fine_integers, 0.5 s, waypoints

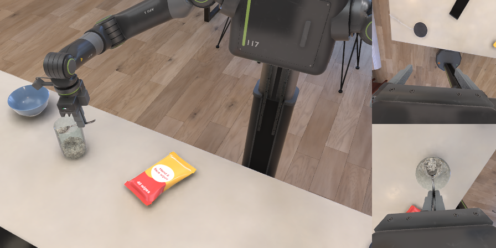R 435 -488 137, -4 9 -100, -94 -34 1, 6. L 311 319 383, 0 0 -100, 0 -100 0, 110. Camera 1096 121 965, -66 -27 -70, -39 92 1
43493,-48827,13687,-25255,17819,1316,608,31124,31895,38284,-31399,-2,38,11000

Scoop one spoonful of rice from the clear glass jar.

41808,-48010,13726,-28235,15449,-2392,378,31104,31870,38289,-31412,-1,17,11000
